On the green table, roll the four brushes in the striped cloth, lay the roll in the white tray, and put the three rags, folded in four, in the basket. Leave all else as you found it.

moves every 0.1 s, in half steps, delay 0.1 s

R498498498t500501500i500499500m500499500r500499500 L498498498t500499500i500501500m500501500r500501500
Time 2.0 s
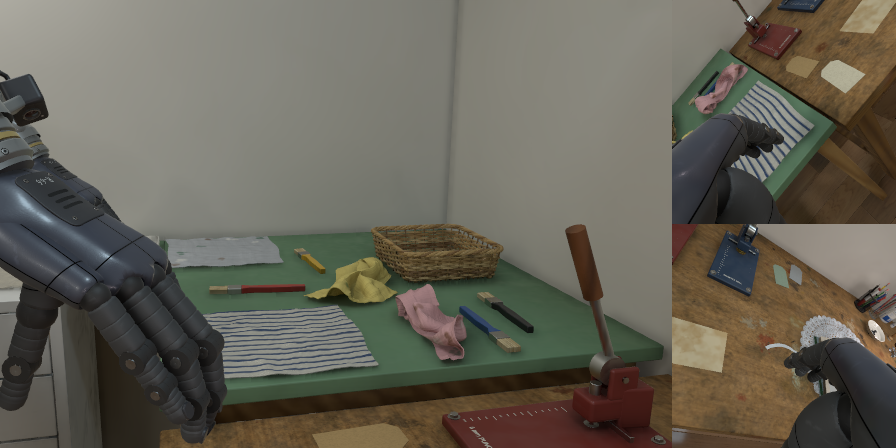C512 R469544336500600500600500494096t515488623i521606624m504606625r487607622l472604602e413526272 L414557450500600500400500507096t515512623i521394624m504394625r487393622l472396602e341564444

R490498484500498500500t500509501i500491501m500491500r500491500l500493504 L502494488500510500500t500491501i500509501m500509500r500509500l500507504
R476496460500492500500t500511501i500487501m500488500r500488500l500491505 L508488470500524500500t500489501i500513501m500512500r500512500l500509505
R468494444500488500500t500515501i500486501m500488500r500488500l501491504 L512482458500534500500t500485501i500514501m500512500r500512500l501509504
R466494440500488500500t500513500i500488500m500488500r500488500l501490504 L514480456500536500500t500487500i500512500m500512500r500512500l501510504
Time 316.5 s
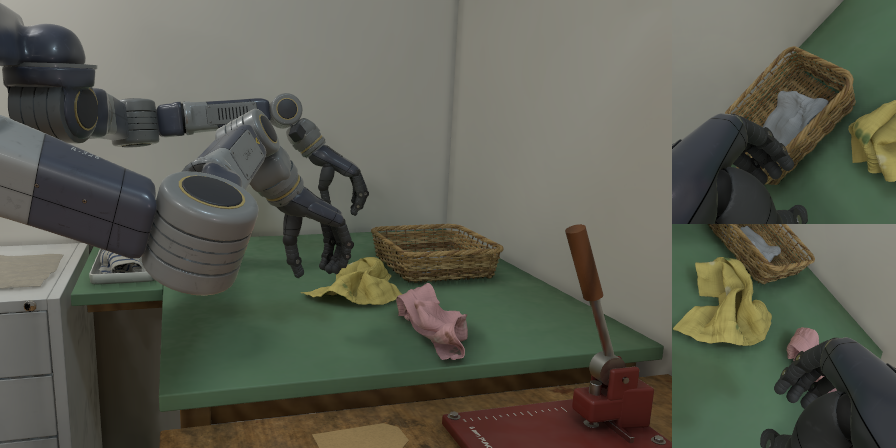C512 R492568495501600504581497558034t515522624i521571625m504571625r488572621l473574610e469531401 L501563577505600500400505501034t515478624i521429625m504429625r488428622l472426610e395520565

R500498556 L464504480
L486500492498504500500
hold
R500500494502500500500
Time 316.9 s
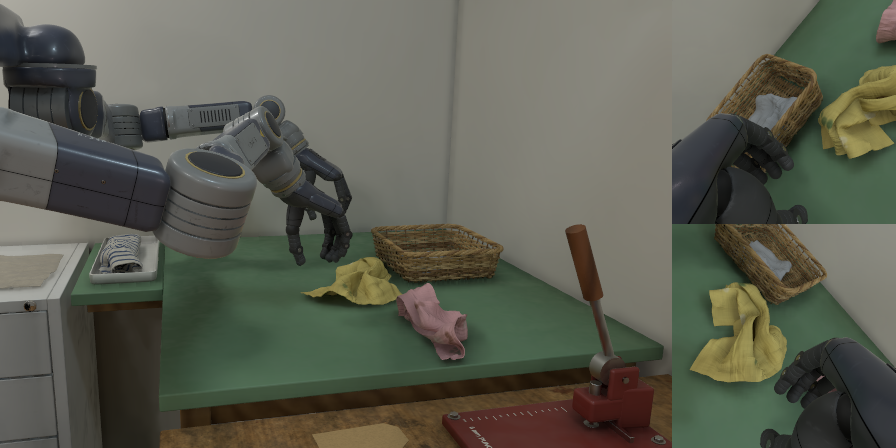C512 R492568505501600504582497557034t515522624i521571625m504571625r488572621l473574610e467529409 L495564574504600499401504509034t515478624i521429625m504429625r488428622l472426610e391522565

R498502500i500501500m500501500r500499500l500499500
R496512520500498500500t500505499i500498500m500499500
R496524542500494500500t500501500i500499500
R496530552502492498500t501507499i500497500m500498500
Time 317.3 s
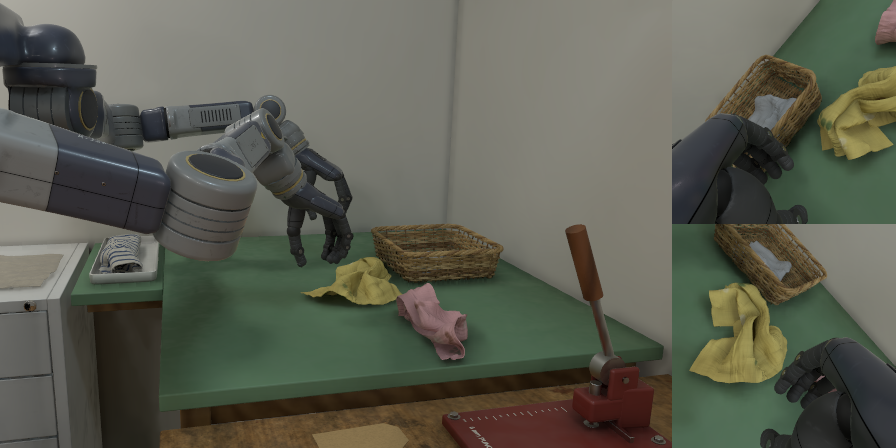C512 R492570508501600505581497558032t515524624i521571625m504571625r488571621l473573610e466530413 L495564574504600499400504509034t515478624i521429625m504429625r488428622l472426610e391522565

R498530550502492498500t501514497i500493499m500496499
R498530548500492498500t500498500i500500501m500500501
R498528550502492498500t499494501i500502500
R496528550502492500500
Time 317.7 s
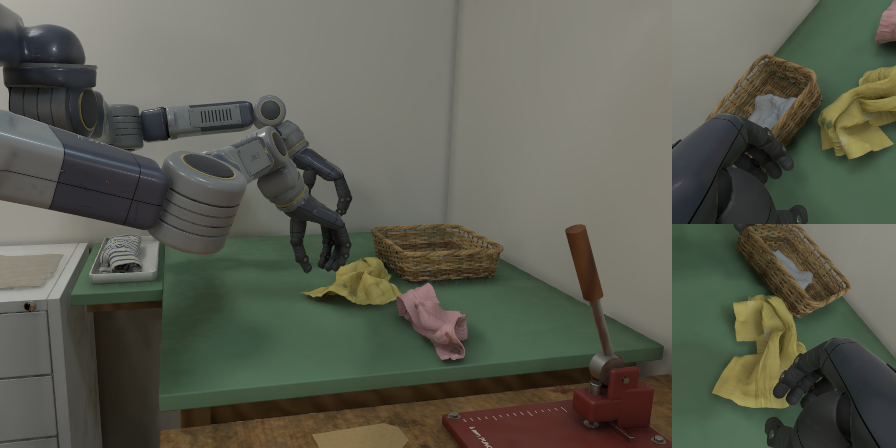C512 R492576518501600504578496563019t516533622i521566625m504569625r488571621l473573610e462530420 L495564574504600499400504509034t515478624i521429625m504429625r488428622l472426610e391522565

R496528548502492500500t500496501m500501500
R498524536i500501500
R500520522
R500516516
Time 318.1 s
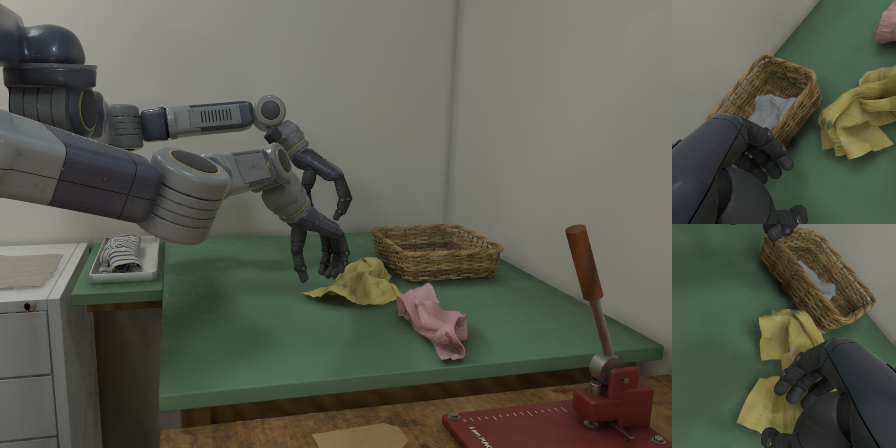C512 R491583529501600505575496567032t515523624i521570625m504571626r488571621l473573610e454531431 L495564574504600499400504509034t515478624i521429625m504429625r488428622l472426610e391522565

R500516514
R500516514
R500516514
R498514508
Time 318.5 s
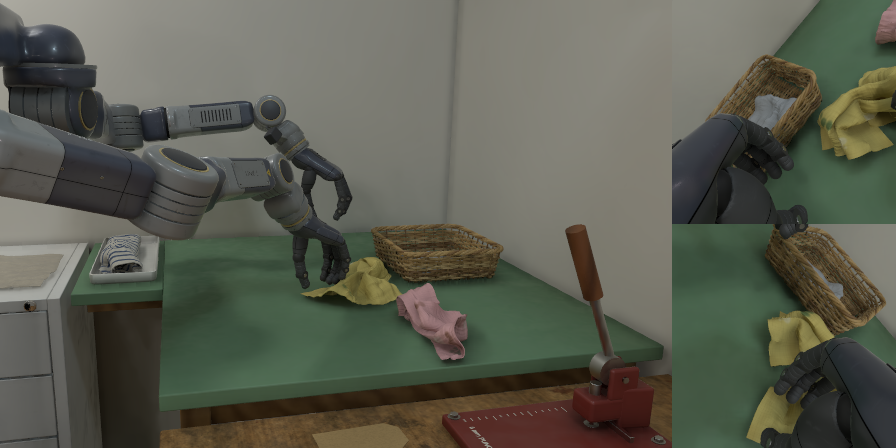C512 R492587533501600506575496566032t515523624i521570625m504571626r488571621l473573610e450530437 L495564574504600499400504509034t515478624i521429625m504429625r488428622l472426610e391522565

R498512500
R498510496
R498510496
R496510496
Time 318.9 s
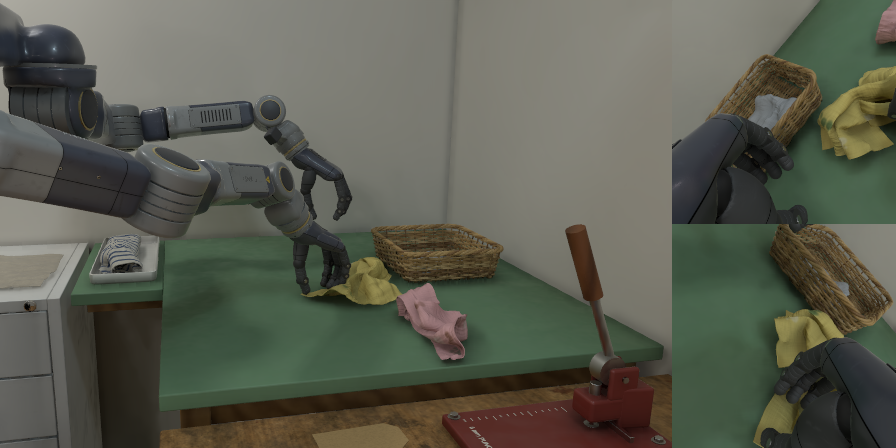C512 R492590534501600506575496566032t515523624i521570625m504571626r488571621l473573610e448531438 L495564574504600499400504509034t515478624i521429625m504429625r488428622l472426610e391522565

R496510496
R498510496
hold
hold
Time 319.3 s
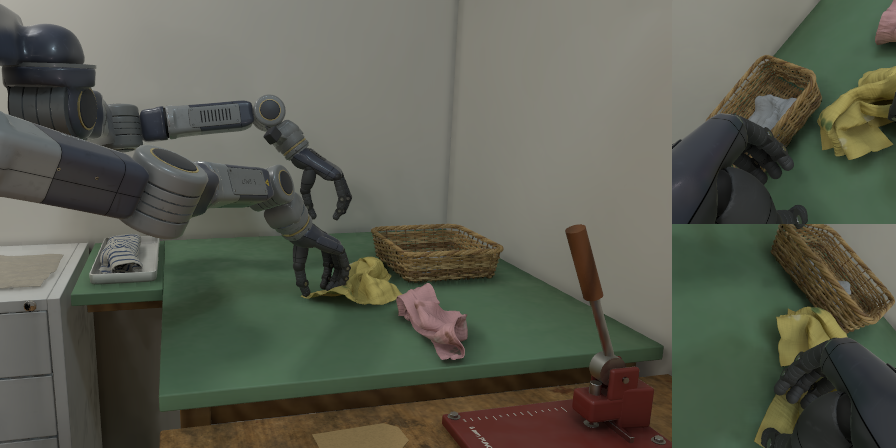C512 R492591534501600506575495567032t514524624i521570625m504571626r488571621l473573610e448531438 L495564574504600499400504509034t515478624i521429625m504429625r488428622l472426610e391522565

Rt501503500i500497500m500495499r500497500l500497500
Rt501504500i500496500r500496500l500496500
Rm500495500r500496500l500496500
Ri500496500m500496500r500496500l500495500
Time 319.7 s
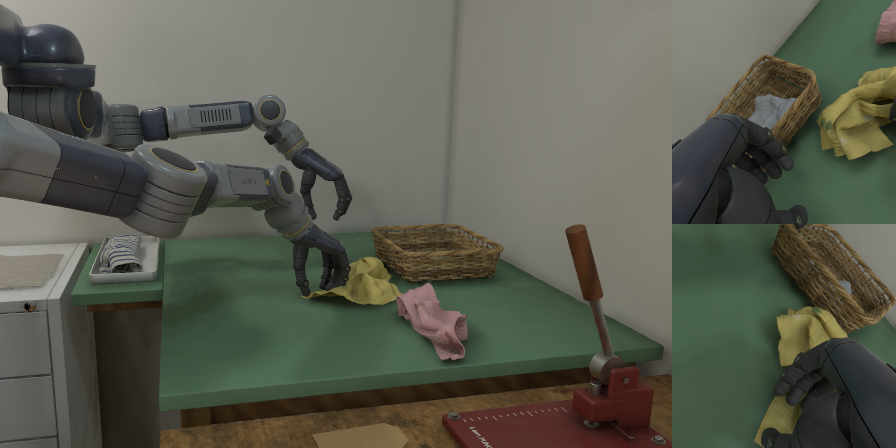C512 R492591534501600506575496567027t515525624i521567625m504566625r488568621l472570610e447531439 L495564574504600499400504509034t515478624i521429625m504429625r488428622l472426610e391522565

Rt500504500i500496500m500496500r500496500l500495500
Ri500496500m500495500r500496500l500494500
R498508496500500498500i500496500m500496500r500496500l500494500
Rt501504500i500496500m500496500r500496500l500494500
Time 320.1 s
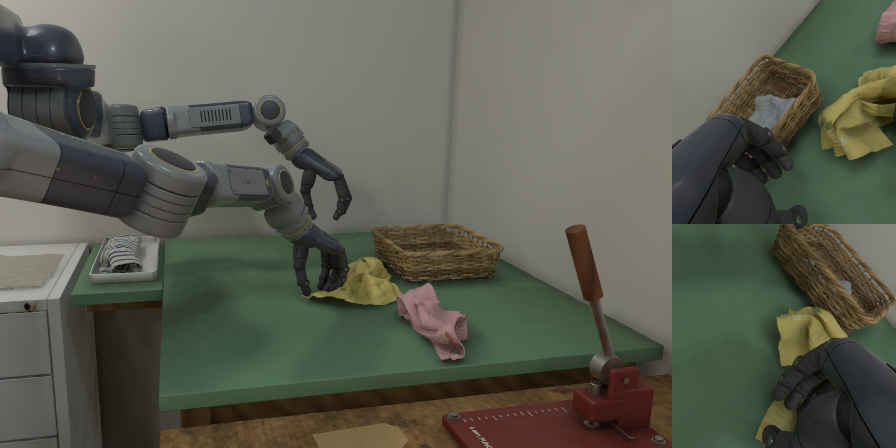C512 R492591534501600506575496567021t514526624i521563625m504562625r488564621l472565610e447531439 L495564574504600499400504509034t515478624i521429625m504429625r488428622l472426610e391522565

Rt501504500i500496500m500495500r500496500l500494500
Rt501505500i500496500r500496500l500494500
Rt500505500i500496500m500495500r500495500l500494499
Rt500505500i500496500m500495500r500495500l500494499
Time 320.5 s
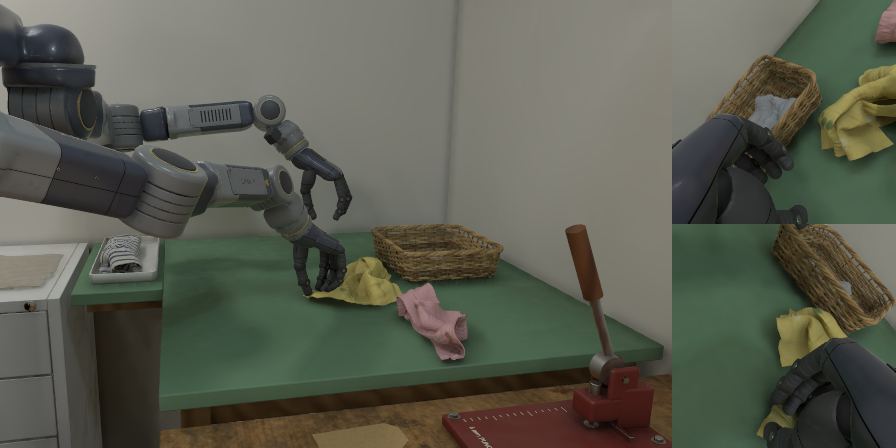C512 R492591534501600506574495567013t515529624i521559625m504557625r488559621l472557610e447531439 L495564574504600499400504509034t515478624i521429625m504429625r488428622l472426610e391522565

Rt500505500i500495500m500495500r500495500l500494500
Rt500505500i500495500m500495500r500495500
Rt500505500i500495500m500495500r500495500l501497500
Rt500505500i500495499m500495500r500495500
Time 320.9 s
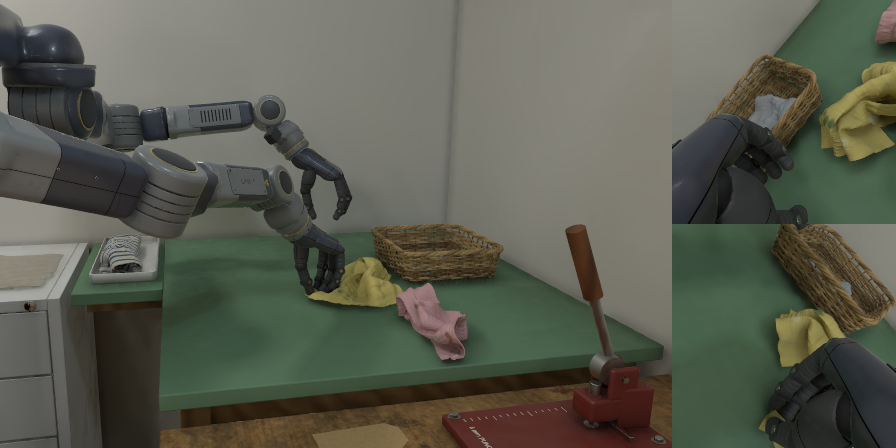C512 R492591534501600506574495567002t515535624i521553625m504551625r487553622l472550610e448531439 L495564574504600499400504509034t515478624i521429625m504429625r488428622l472426610e391522565

Rt500506500i500495499r500495500
Rt502516495i499492497m501495498
Rt504531487i498484493m501491495
Rt506542477i497477488m501487492
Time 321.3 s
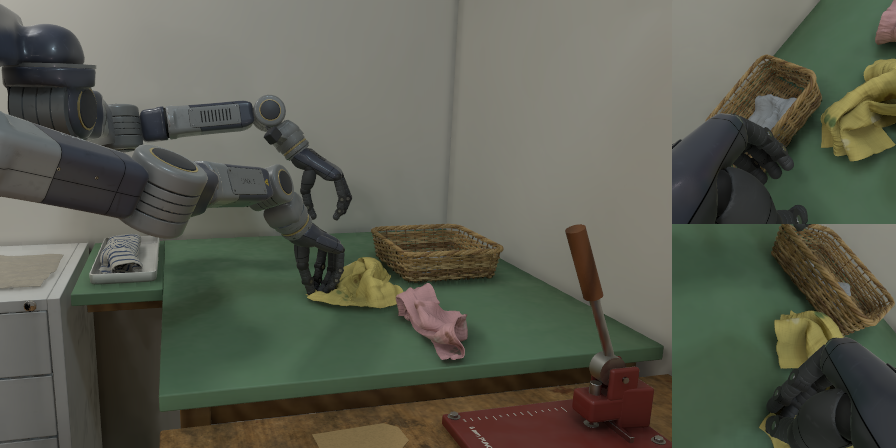C512 R492591534501600506574495567000t515536625i521550626m504549626r487547622l473549609e448531439 L495564574504600499400504509034t515478624i521429625m504429625r488428622l472426610e391522565

Ri497478489
Rt505540478
hold
hold
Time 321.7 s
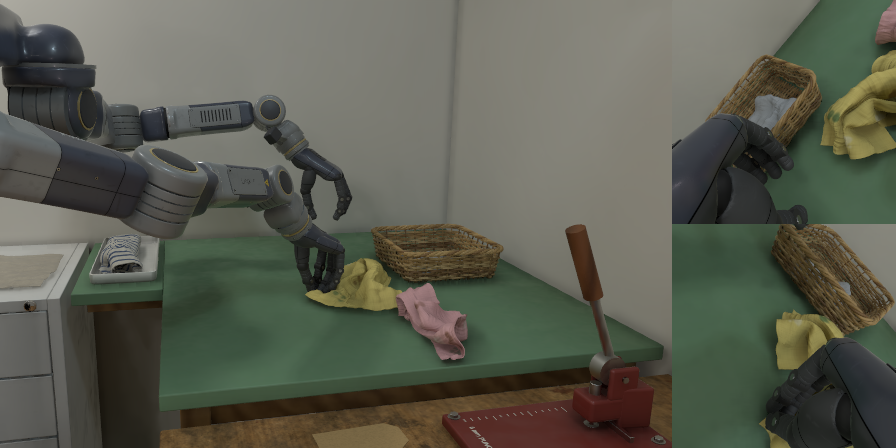C512 R492591534502600506574495567000t516538625i522550625m505548626r487547622l473549609e448531438 L495564574504600499400504509034t515478624i521429625m504429625r488428622l472426610e391522565

hold
R496500492
R496492490
R496484488
R494478490e514490490
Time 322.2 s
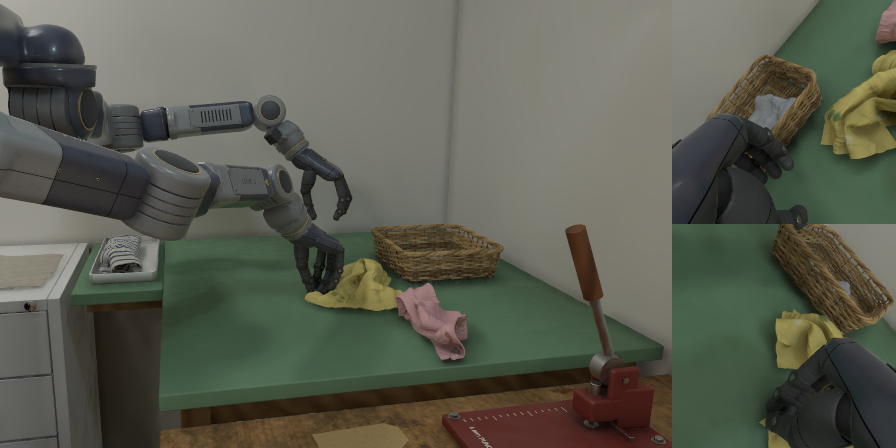C512 R492591533501600506574495567000t516538625i522550625m505548626r487547622l473549609e449532437 L495564574504600499400504509034t515478624i521429625m504429625r488428622l472426610e391522565

R494476490
R496478492
R498486494
hold
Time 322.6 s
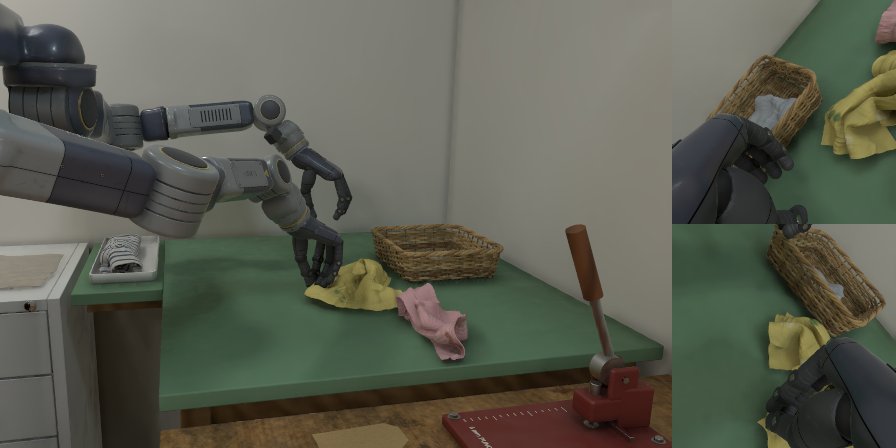C512 R491586532501600506575495566000t516538625i522550625m505548626r487547622l473549609e452530434 L495564574504600499400504509034t515478624i521429625m504429625r488428622l472426610e391521565

hold
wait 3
R496496496
hold
hold
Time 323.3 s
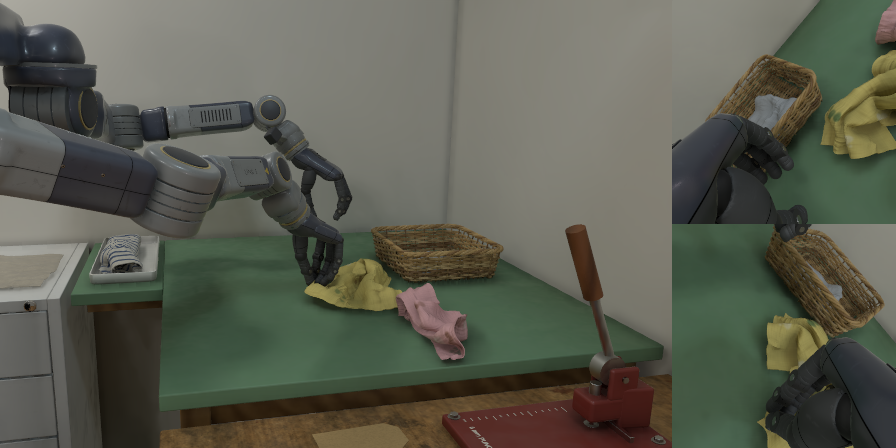C512 R491586532501600506574495567000t516538625i522550625m505548626r487547622l473549609e453530434 L495564574504600499400504509034t515478624i521429625m504429625r488428622l472426610e391521565

hold
R496498478500502500500 L498502488500498500500t500498500m500501500r500501500l500501500
R492496460500504500500 L496508480500496500500t500499500i500501500
R490496452500504500500 L496510476500494500500
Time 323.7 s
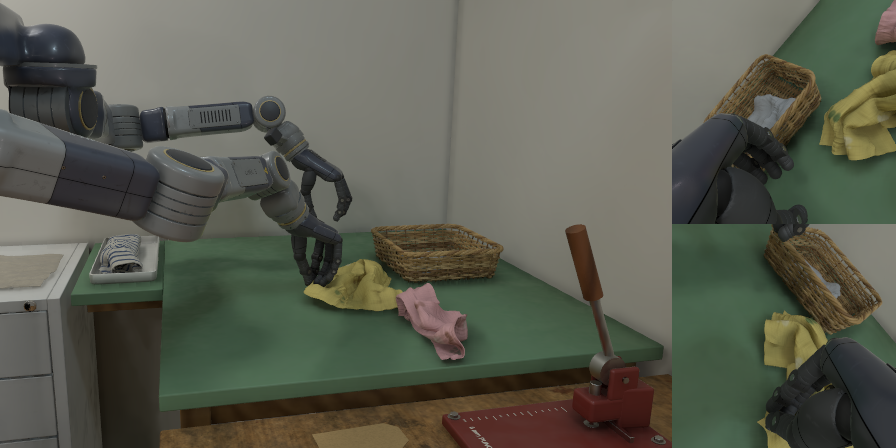C512 R491585529502600505575495566000t516538625i522550625m505548626r487547622l473549609e454531432 L495565573504600499400504508033t515477624i521429625m504429625r488428622l472427610e391522565

R490496452500504500500 L496508476502494500500
R490496454500504500500 L496510478502496500500
R490498456500504502500e520506460 L496510478500496500500
R492498456500506500500 L496510478500494498500
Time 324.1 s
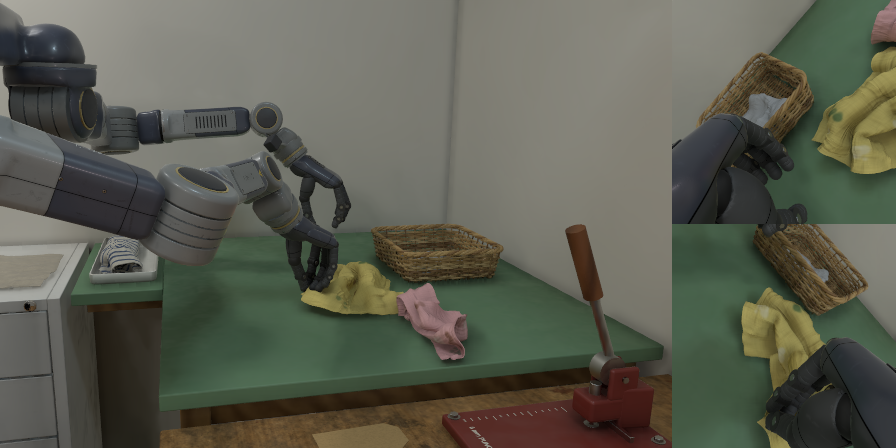C512 R489585519502600506577495563000t516538625i522550625m505548626r487547622l473549609e460534421 L494568568504600500400504504032t515476624i521430625m504430625r488429622l472427610e389522565

R492496454500506500500 L496510478500494500500
R490496454500504500500 L496508478500494500500
R492496454498504500500 L498508476e500498500
R492496454498504500500 L496510478500496500500e500498500
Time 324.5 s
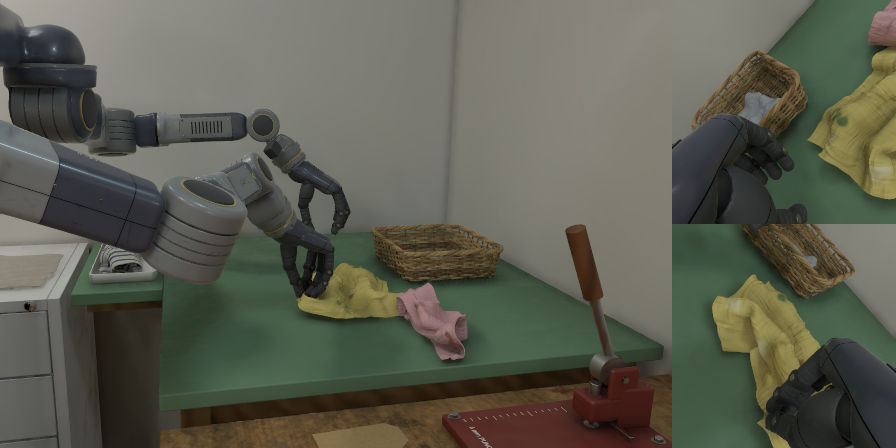C512 R488584510502600506580495560000t516538625i522550625m505548626r487547622l473549609e463536412 L494570564504600500400504500032t515476624i521430625m504430625r488429622l472427610e388523565

R490496454500504500500 L496510478500494500500
R490498454500504502500 L496510478500494500500
R492498458500504502500 L496508478500496500500
R496496474 L498504486
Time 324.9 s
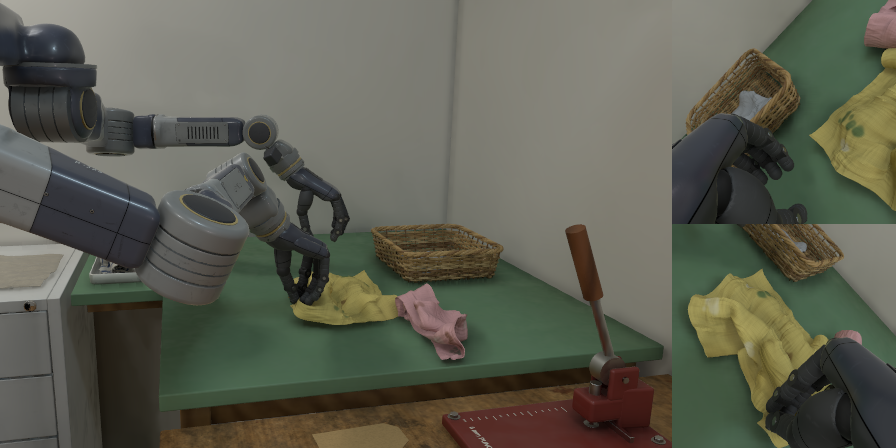C512 R486584499502600506582495558000t516538625i522550625m505548626r487547622l473549609e465539401 L494573559504600500400504496032t515476624i521430625m504430625r488429622l472427610e387524565

R496498490 L498500494500498498500
hold
L498498500500500500500
hold
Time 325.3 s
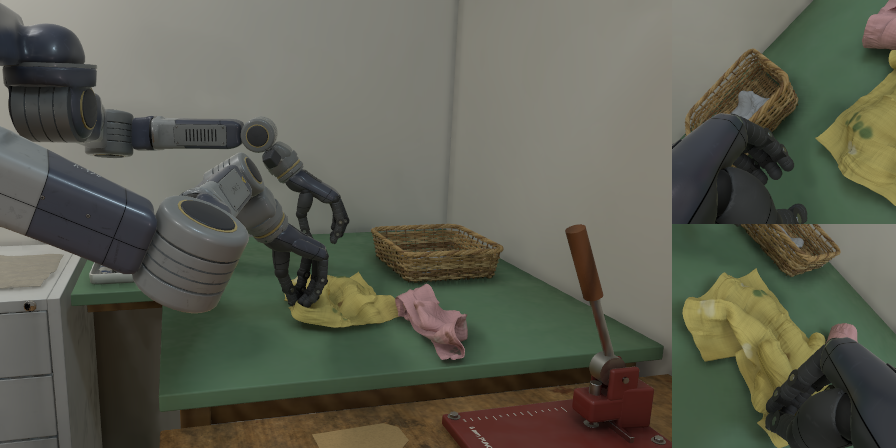C512 R486584498501600506582496557000t516538625i522550625m505549626r487547622l473549609e465540400 L494573558505600500400505495032t515476624i521430625m504430625r488429622l472427610e387524564

hold
hold
hold
R500496496506498504500 L490504472498498500500t500497500m500501500r500502500l500502500
R500494492514496510500 L480508444498494500500t501489498i500504499m500503499e490498500
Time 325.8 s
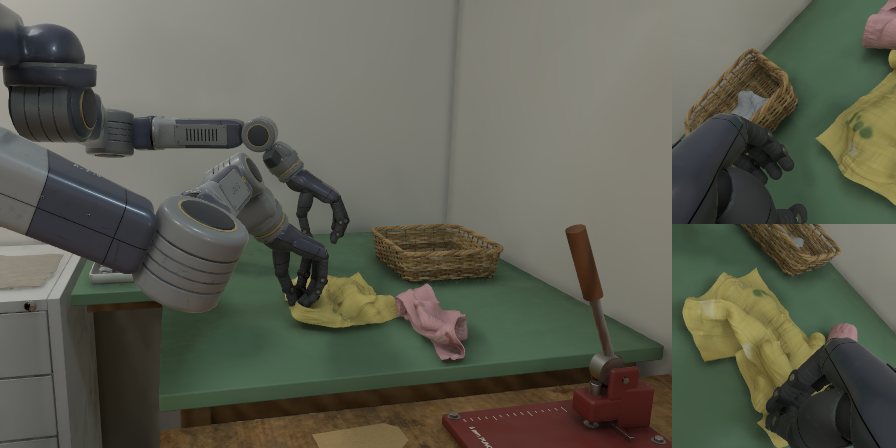C512 R486584498501600506582496558000t516538625i522550625m505549626r487547622l473549609e465540400 L494573558505600500400505495032t515476624i521430625m504430625r488429622l472427610e387524565

R500494488518494512500e500514462 L478510432498494500500t500496500i500501500m500501500
R498494488520492512500e498514462 L478508434498494500500t501490497i500506499m500504499
R500496490518492512500 L478510436496494500500t500505501i500500501m500500501
R500496492516494512500 L480510438496494498500
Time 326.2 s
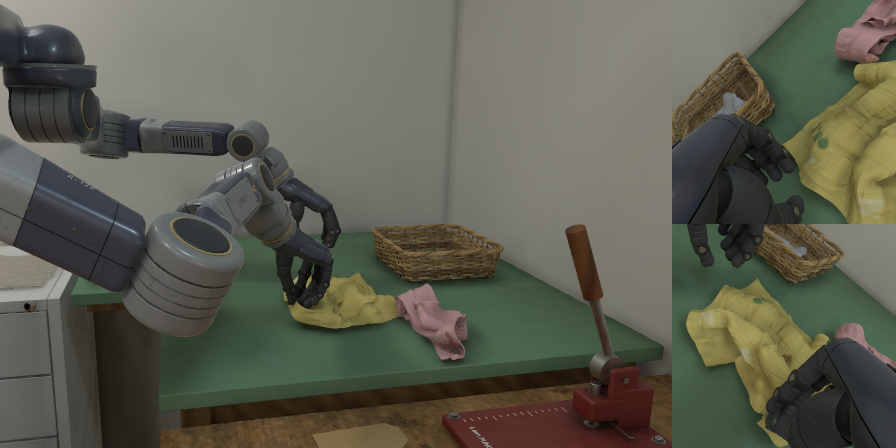C512 R486583496491598519579496561000t516538625i522550625m505548626r487547622l473549609e465543393 L489575544505600498401504490019t516468623i521434625m504433625r488431622l472429610e385525564

R498498494514494512500 L484512448498496500500
R498498494514496510500 L490512458498496500500m500499500
R500498494512498508500 L494512462
R500498494510498508500 L494512464500496500500
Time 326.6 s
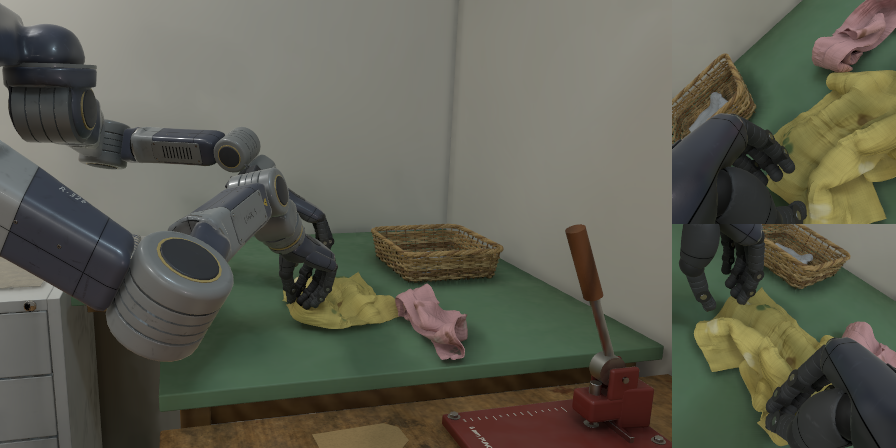C512 R486582496482594529577496563000t516538625i522550625m505548626r487547622l473549609e463547386 L487579532505600496401505487027t515474624i521432626m504432626r488431622l472429610e386530563

R500498494510496508500 L494512464500496500500
R500498494512496508500 L492512464498496500500
R498498494512498510500 L492512464e512514496
R498498494510498508500 L494512466500498500500
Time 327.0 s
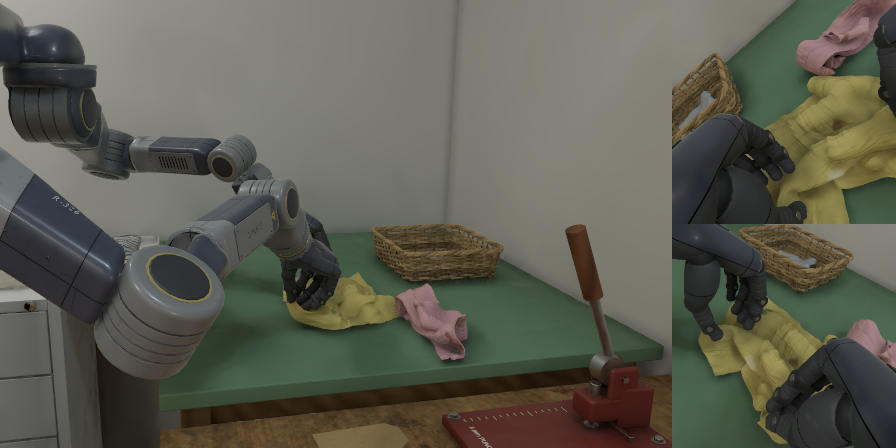C512 R486582495474590536576496565000t516538625i522550625m505548626r487547622l473549609e461550383 L486582525506600495401505484027t515474624i521432626m504431626r488431622l472429610e388534562

R500498496506498504500 L496506478
hold
hold
hold
hold
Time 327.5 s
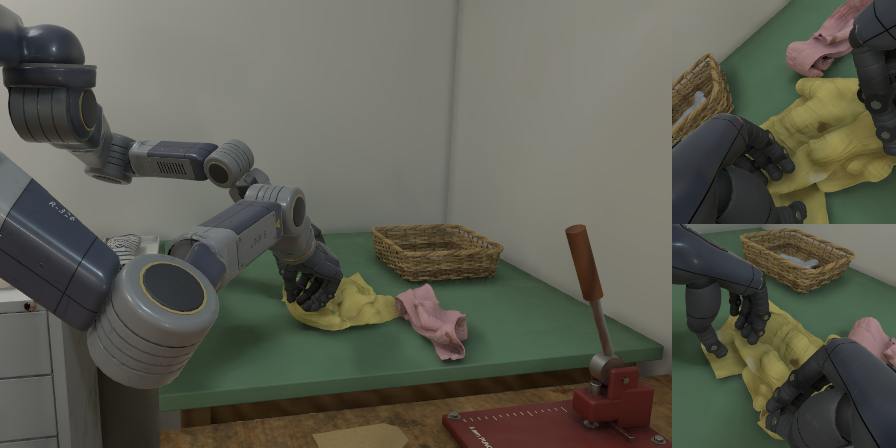C512 R486582495472588538576496565000t516538625i522550625m505548626r487547622l473549609e461550382 L486583522506600495402505483027t515474624i521432626m504431626r488431622l472429610e389536561

L488506498t500499500i500501500m500501500r500502500l500502500
L478514496t500494499i500504499m500502499
L474516494t500499500i500501500m500501500r500503500l500503500
L476514494m500501500r500501500l500501500
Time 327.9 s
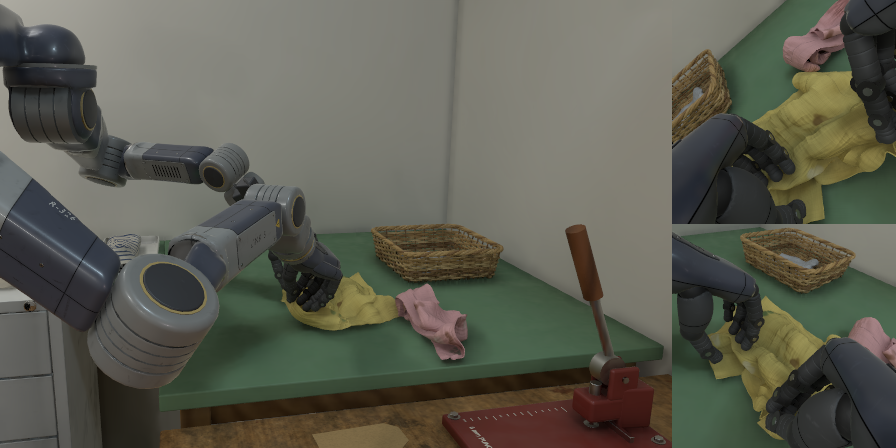C512 R486582495472588538576496565000t516538625i522550625m505548626r487547622l473549609e461550382 L483585522506600495402505483023t515471624i521434625m504433625r488433622l472431610e387537561

L484514496i500499500m500501500
L494514496t500501500
L498514498
L500512498
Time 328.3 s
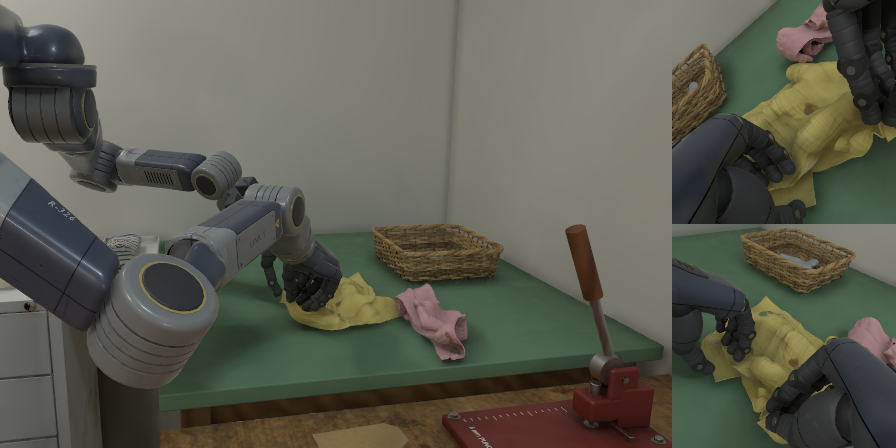C512 R486582495472588538576496565000t516538625i522550625m505548626r487547622l473549609e461550382 L480588521506600495402505483024t515473624i521434625m504433625r488433622l472431610e383539559

L504508500
L508502502
L512500502
L512500502
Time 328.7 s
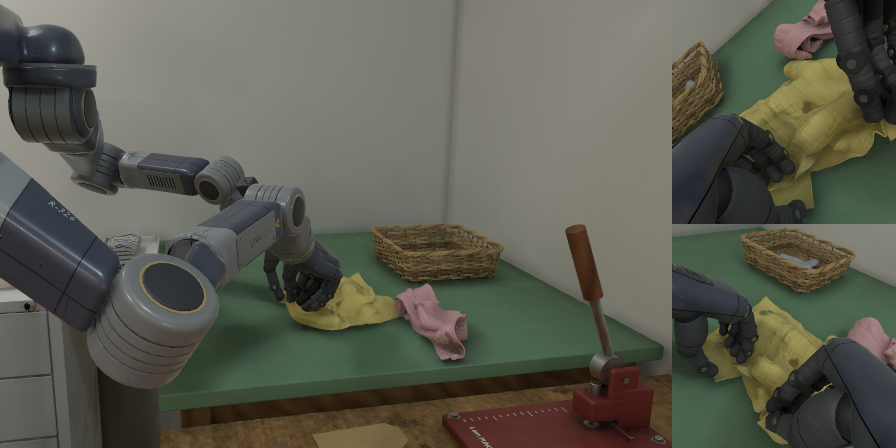C512 R486582495472588538576496565000t516538625i522550625m505548626r487547622l473549609e461550382 L482590522505600495402505483024t515473624i521434625m504434625r488433622l472431610e385540559

L506502500
L500504498
L498506498
L498508500
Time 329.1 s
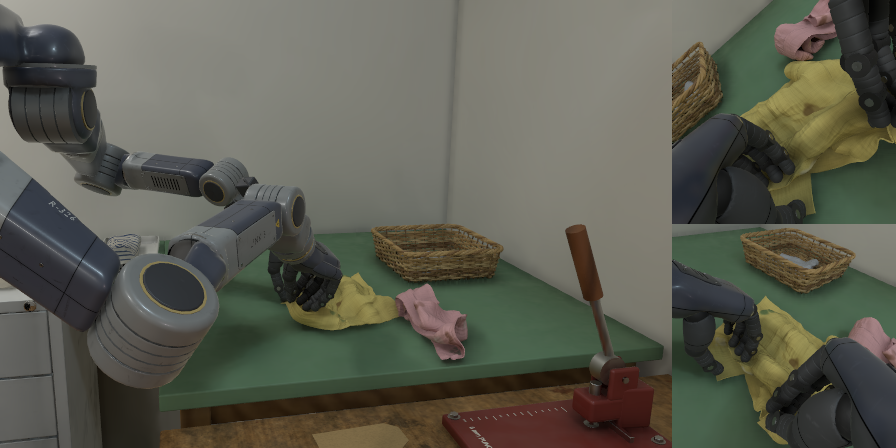C512 R486582495472588538576496565000t516538625i522550625m505548626r487547622l473549609e461550382 L483591522506600495402505483024t515473624i521434625m504434625r488433622l472431610e385541559

hold
R498500498
hold
Li500500501
Lt500496500i500503500m500504500r500504500l500505499
Li500504500r500505500l500506499
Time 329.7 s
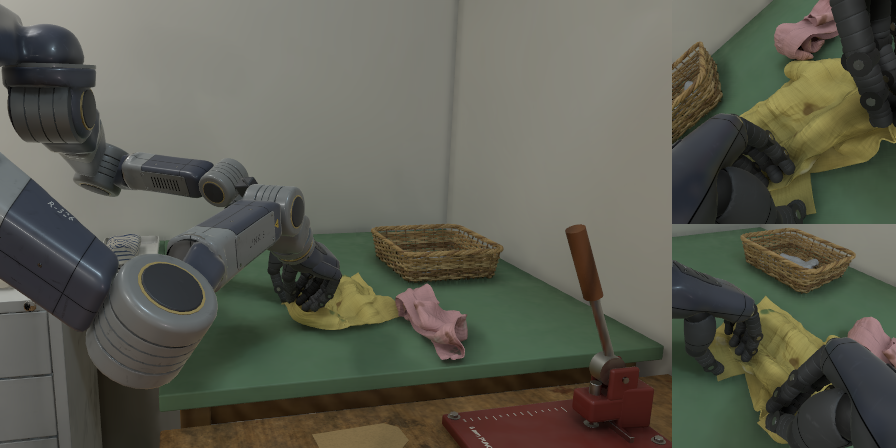C512 R486582495472588538576496565000t516538625i522550625m505548626r487547622l473549609e461550382 L483591522506600495402505483024t515473624i521434625m504434625r488433622l472431610e385541559

Lt500496500i500505500m500504500r500505500l500506500
Lt499496500i500505500m500504500r500505500l500505500
Lt499496500i500505500m500504500r500505500l500505500
Li500506500m500504500r500505500l500505500
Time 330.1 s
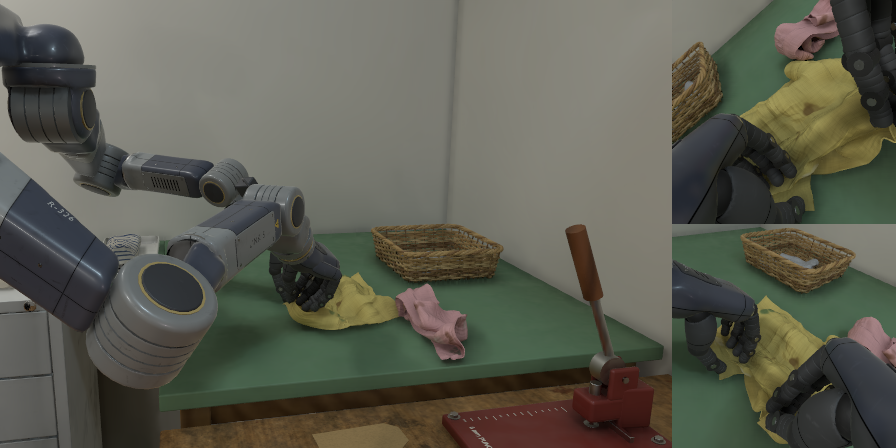C512 R486582495472588538576496565000t516538625i522550625m505548626r487547622l473549609e461550382 L484591522506600495402505483016t516469624i521438626m504438625r488439622l472438609e385541559

Lt500496500i500506500m500504500r500505500l501505500
Lt500496500i500506500m500504501r500505500l501505500
Lt500495500i500507499m500504500r500506500l500505500
Lt500495500i500507499m500504500r500506500l500505500
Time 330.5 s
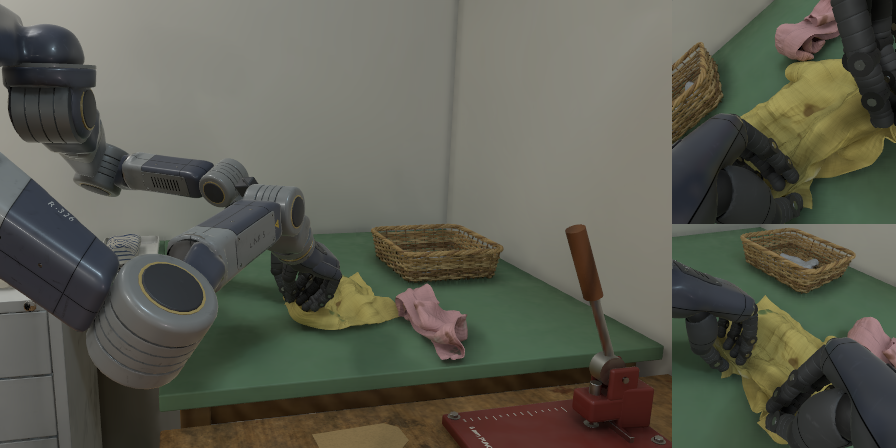C512 R486582495472588538576496565000t516538625i522550625m505548626r487547622l473549609e461550382 L484591522506600496402505483006t515465625i521445626m504444625r488446622l473445609e385541559

Lt500494500i500507499m500505500r500506500l500505500
Lt500497499i500507498
Lt500498499m500505500
Lt500489497i499506498m500502499
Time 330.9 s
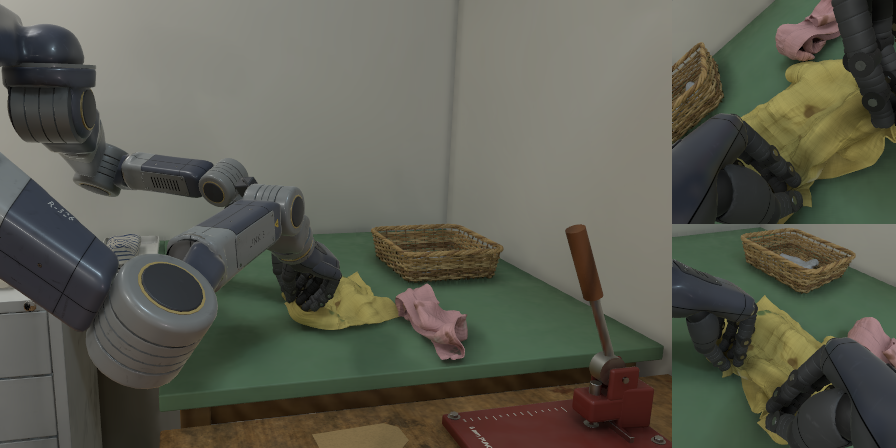C512 R486582495472588538576496565000t516538625i522550625m505548626r487547622l473549609e461550382 L484591522506600496402505483001t515464625i522449626m504447626r487452622l472451609e385541559

Lt502473491i498511496m500505497
Lt505460481i497517491m501508494
Lt506458477i497522489m501510494
hold
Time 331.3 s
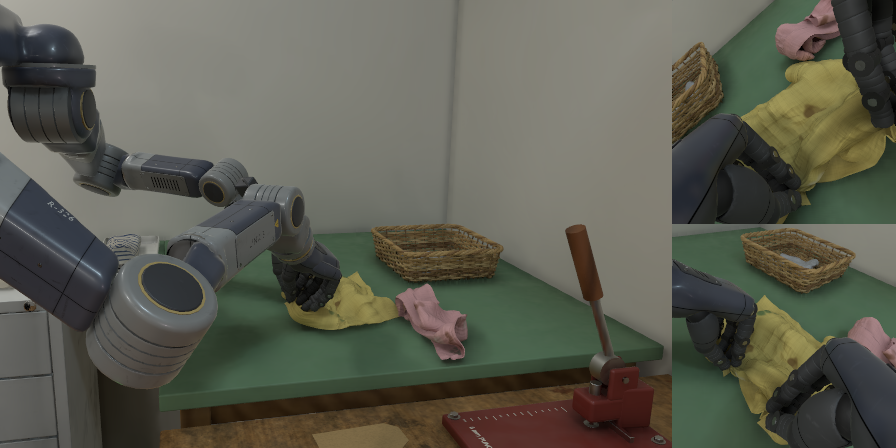C512 R485582495472588538576496565000t516538625i522550625m505548626r487547622l473549609e461550382 L484591522506600496402505483000t515462625i522449626m505448625r487453622l472451609e385541559

Lm500510495
Lt506463479
Lt506468481
Lt506472483
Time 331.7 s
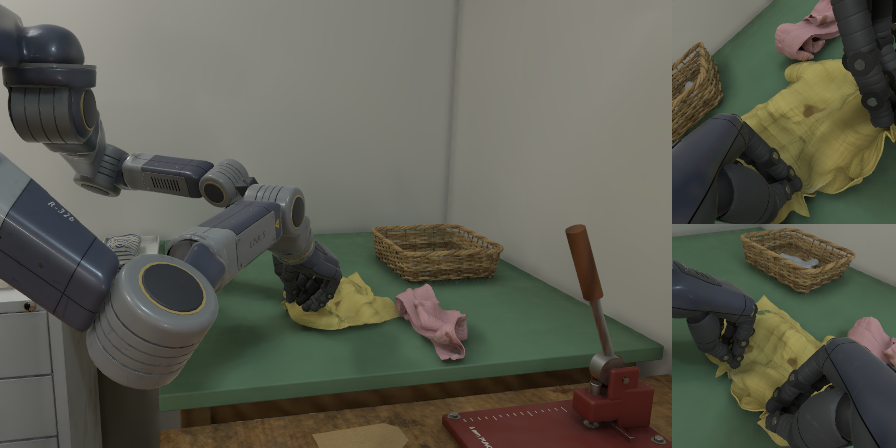C512 R486582495472588538576496565000t516538625i522550625m505548626r487547622l473549609e461550382 L484591522506600496402505483000t513451621i522453625m505449624r488453622l472451609e385541559

L496504498
L494498500
L492490504e496486506
L492484506e496482508
L492480506e496484506
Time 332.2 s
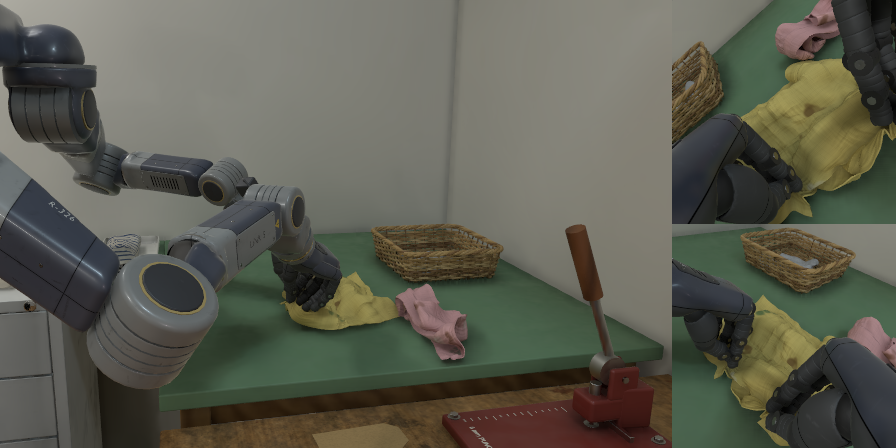C512 R486582495472588538576496565000t516538625i522550625m505548626r487547622l473549609e461550382 L483590523506600495402505483000t513450621i522453625m505449625r488453622l472451609e385540559

L492478504i497519490e494486506
L494478504
L494478506
L494480506
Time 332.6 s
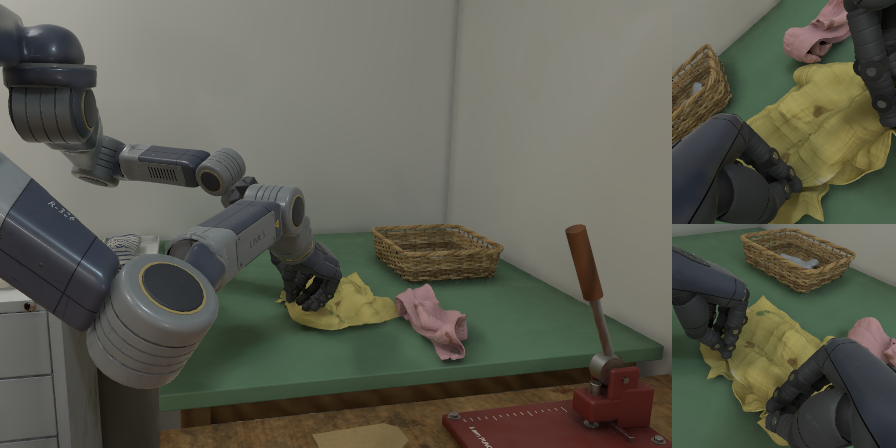C512 R486582495472588538576496565000t516538625i522550625m505548626r487547622l473549609e461550382 L482586524506600495402505483000t513450621i521453624m504448625r488453622l472451609e383537560

L494488502
Li498517491r500496500l500496500
Lt506476486i498515491m500509495
Lt504483491i499511495m500506497
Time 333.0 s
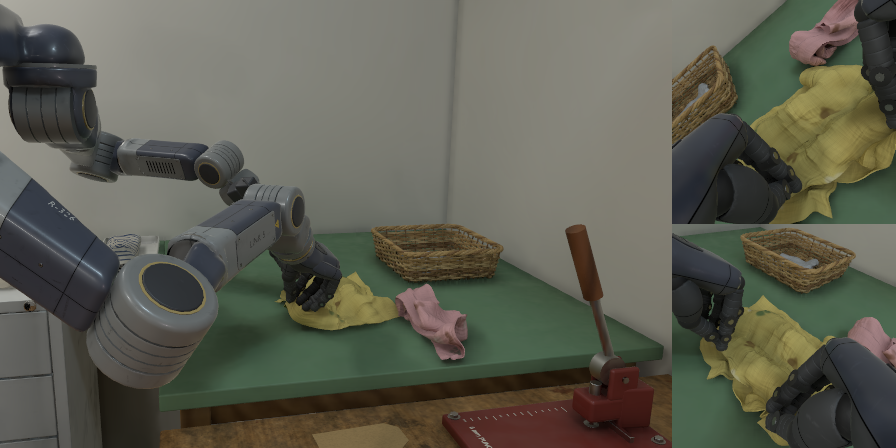C512 R486582495472588538576496565000t516538625i522550625m505548626r487547622l473549609e461550382 L481584525506600495402505483000t513450621i521453624m504448625r488452622l472451609e382535561

Lt503491495i500506497m500504498r500499500
Lt501500499i500501500m500501500
L498498496500504494500t500504500i498496502m500499501r500498500l500498500
L498498492502514486500t499514502i500489503m499491501r500491500l499490501
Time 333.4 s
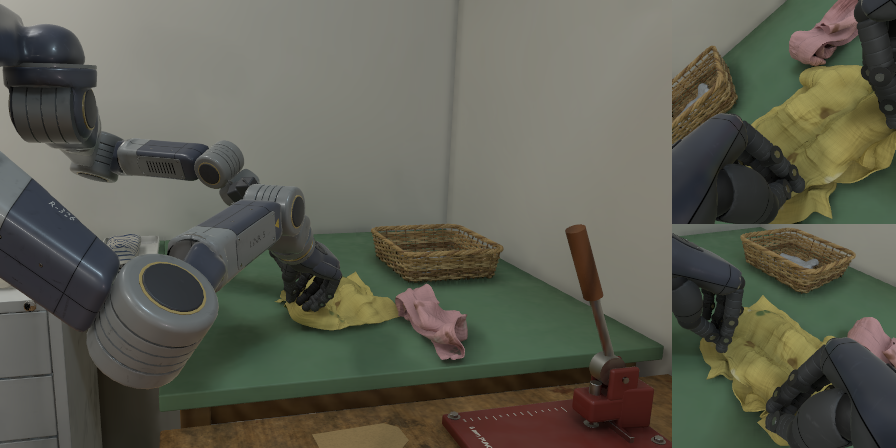C512 R486582495472588538576496565000t516538625i522550625m505548626r487547622l473549609e461550382 L481584525506600495402505483000t514450620i524454624m503448625r488449622l472447609e382535561

L498498488502520480500t499525503i501479503m499482502r500480501l499482501
L498498486502522476500t500528503i501475503m499481501r500484500l500483500
L496498488504522476500m501487500r500491499l501489499
L496498488504522478500t501508500i499488499r500495499l501494499
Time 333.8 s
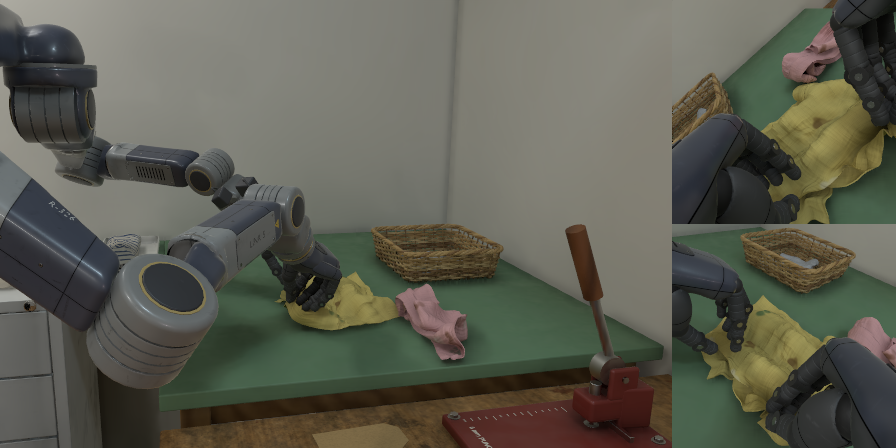C512 R486582495472588538576496565000t516538625i522550625m505548626r487547622l473549609e461550382 L481583523518598495402518496022t512471623i524436628m502433627r487433623l471431610e375537559

L498498488502522478500i499497498r500496500
L498498488502520476500t501500501i499499499
L498502490502516482500t501500501i499501499
L498508494
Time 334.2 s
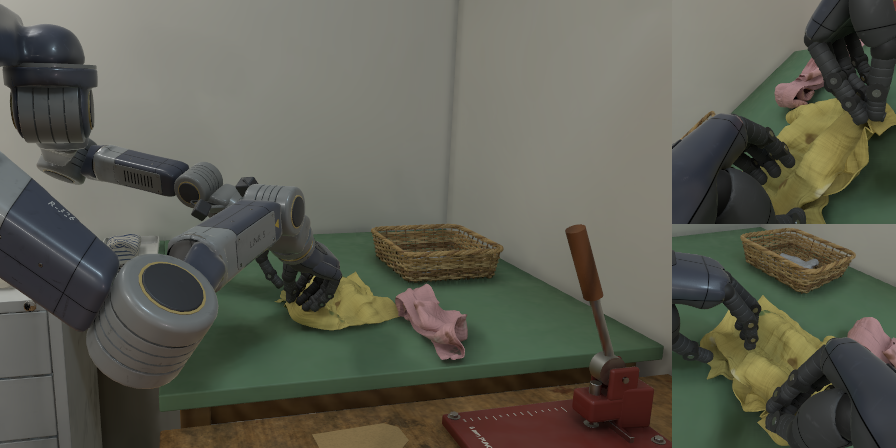C512 R486582495472588538576496565000t516538625i522550625m505548626r487547622l473549609e461550382 L482583521534594494407535513037t513479623i523427626m504427626r487428622l472426609e368535557

L500512498500502498500m500501499
L500514498t501499500i499500499
L498514498
L498514498t501499501i499500500
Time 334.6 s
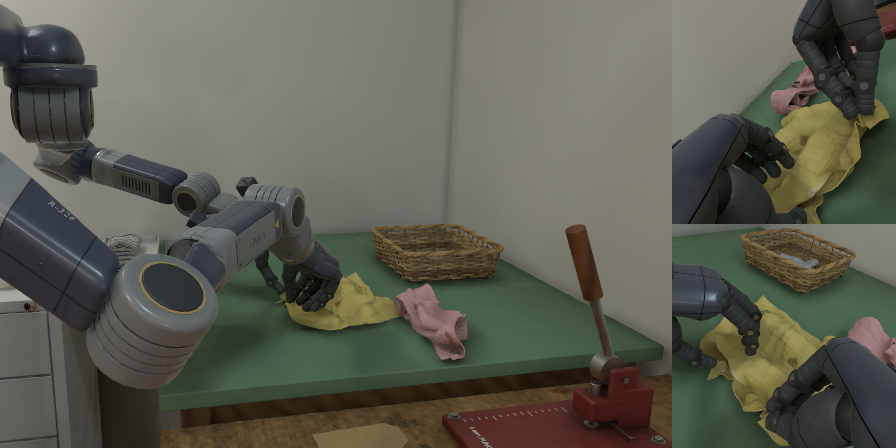C512 R486582495472588538576496565000t516538625i522550625m505548626r487547622l473549609e461550382 L482586520537593493409538516037t514479624i522427626m504428625r487427622l472426609e368535557

R498498498 L498514500
L500512498
L500508498
L498504498
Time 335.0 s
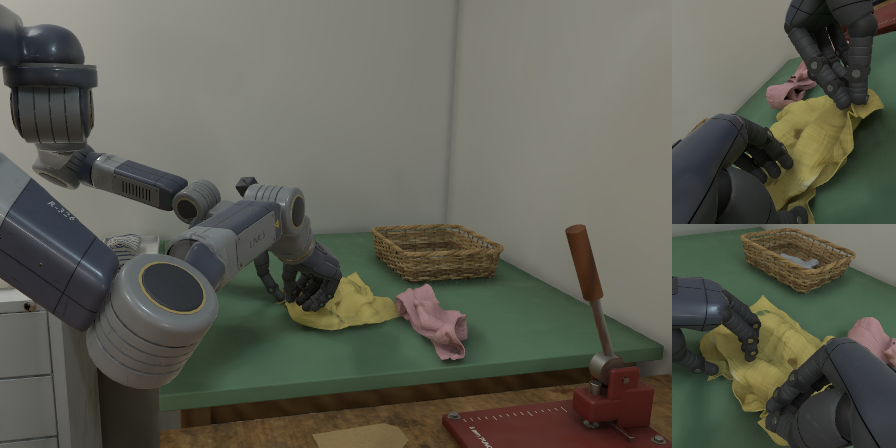C512 R486582495472588538576496565000t516538625i522550625m505548626r487547622l473549609e461550382 L482589520537592493409538516035t515478625i521427626m504428625r487427622l472426609e368537556

Lt501502500
hold
hold
R500500488494504496500 Lt501503500
R500500478490506492500 Lt501504500
